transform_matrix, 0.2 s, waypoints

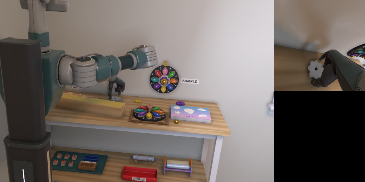R 612 -204 29, 0 1 -100, 87 -49 -1, 48, tips 15 4 124, 15 90 126, 6 44 74, -10 40 66, -22 39 59. Base. Camera -943 -445 639, 94 7 -34, 9 -99 5
matrix: 0.492 0.870 -0.003 0.612 0.870 -0.492 0.010 -0.204 0.008 -0.008 -1.000 0.029; gripper: 0.048; thumb: 0.015 0.004 0.124; index: 0.015 0.090 0.126; middle: 0.006 0.044 0.074; ring: -0.010 0.040 0.066; little: -0.022 0.039 0.059
base: 0.000 0.000 0.000

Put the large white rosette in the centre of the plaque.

matrix: 0.499 0.866 0.002 0.613 0.866 -0.499 0.005 -0.207 0.006 -0.001 -1.000 0.025; gripper: 0.047; index: 0.015 0.089 0.126
